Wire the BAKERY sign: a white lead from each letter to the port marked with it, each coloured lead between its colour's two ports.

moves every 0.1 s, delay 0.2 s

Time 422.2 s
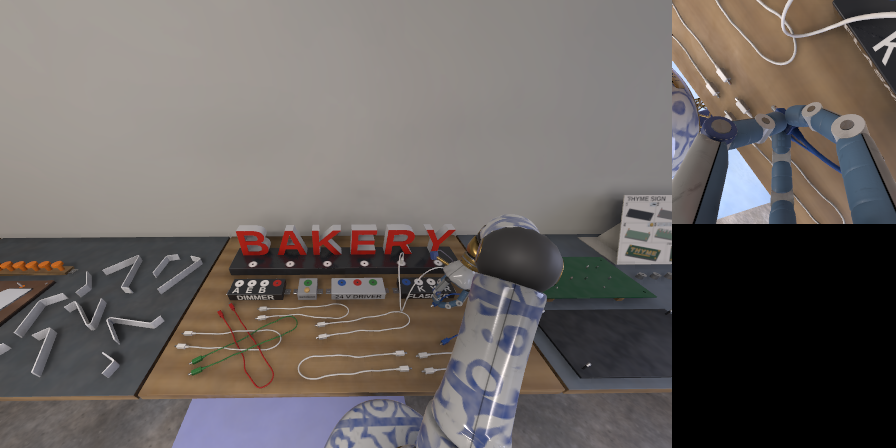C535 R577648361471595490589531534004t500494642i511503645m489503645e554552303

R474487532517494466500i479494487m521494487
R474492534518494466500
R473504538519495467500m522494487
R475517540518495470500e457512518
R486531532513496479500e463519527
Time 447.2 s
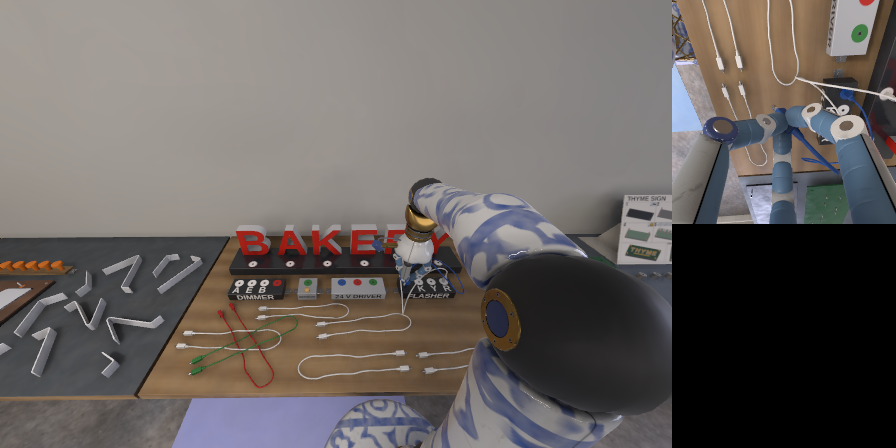C535 R543618355505600508552490585003t500495642i511504645m489505645e538538272

R439513528522500489500
R443521532521499489500t500501500i476495485
R448531536520498490500
R456540538519499491500e491518561
R468550537517499492500
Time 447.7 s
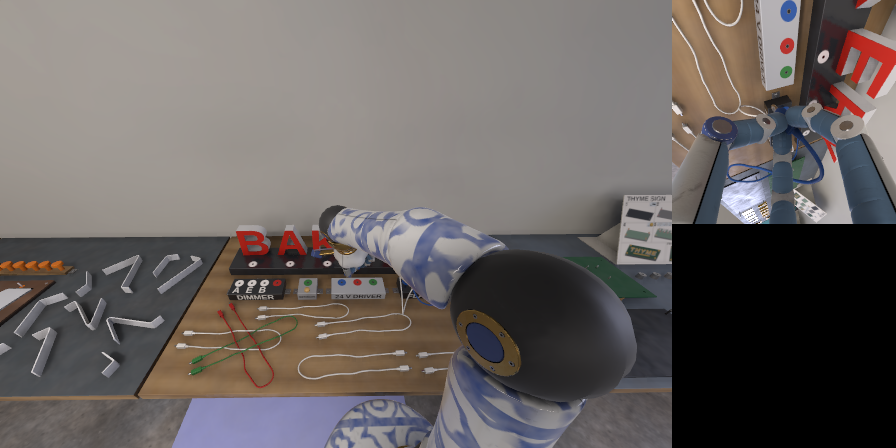C535 R512623370526586544544449574003t500495642i511504645m489505645e532538274

R481557535515499493500t500501500
R494556526510499495500
R503552519506499497500
R508542514t501500500i475495484
R508531510m525495484
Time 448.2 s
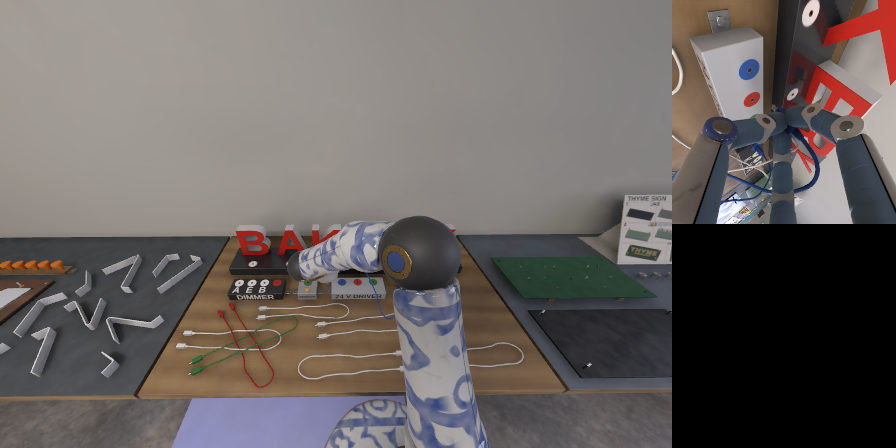C535 R501647387535569563536428560003t500495643i511504645m489505645e525550303

R506520506
R503512504i476496485m525495485
R502506502t500499500m524496485
Rt500499501
hold
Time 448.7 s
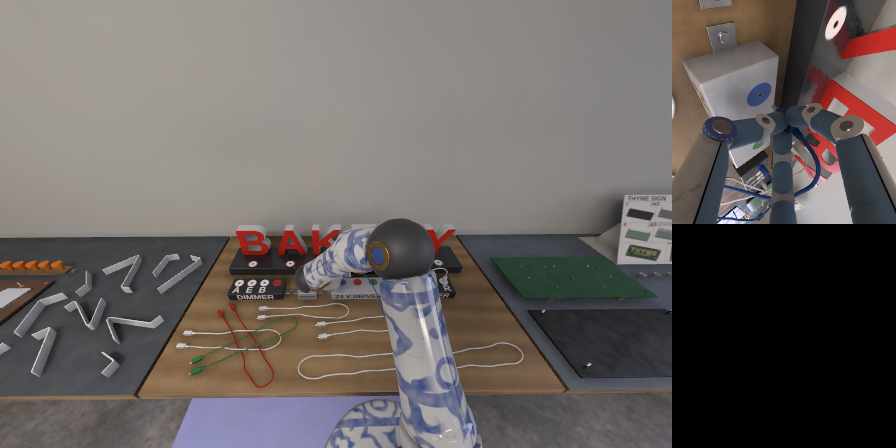C535 R503659391535568564535427559004t500494642i511504645m489505645e522557313

hold
R501503500499500501500t500501500i471493480m528493481
R501505500497500501500t500503499i470492478m530492479
R502507501495500502500i469492477m530492478
R502508501494500503500i471493479m530493479
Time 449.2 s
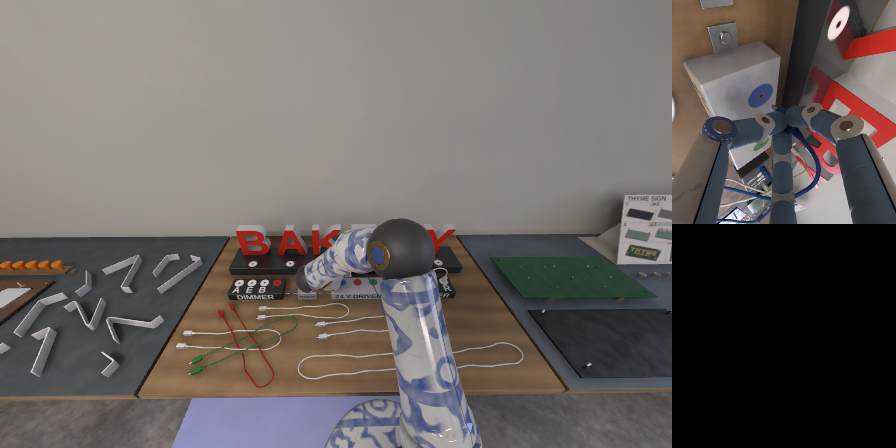C535 R503660391535570563535428560004t500494643i510504645m489504645e523558313

R502507501494500503500t500502499i471494481m529493481
R501506501496499502500i471494480
hold
Rm529493480
Rt500501499
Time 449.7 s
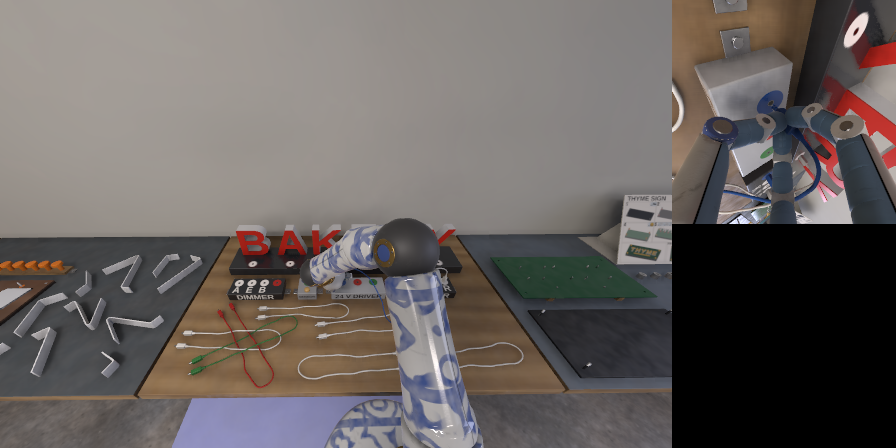C535 R504663391531576557538435566003t500494643i510504645m489504645e525558315

Rm529494480
Rt500501500
R501502500
R501503500t500501500
R501505500
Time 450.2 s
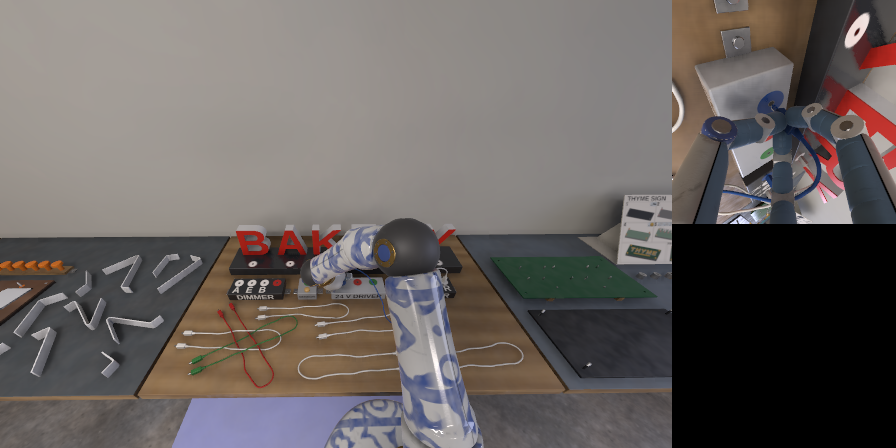C535 R504663391531576557538435566003t500494643i510504645m489504645e525558315

R500506500
R500507500
R500507500t500500501
R500508500m530494480
R501509500t500499501
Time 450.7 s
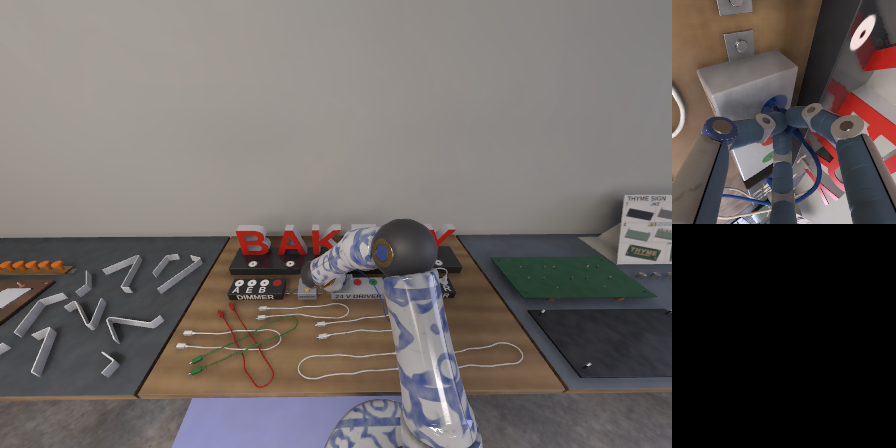C535 R504665392531575558538434565003t500495643i510504645m489505645e525559316

R501510500
R501510501i470494479
R501510501
R501512501m529493480
Rt500511492i477487484m523487484
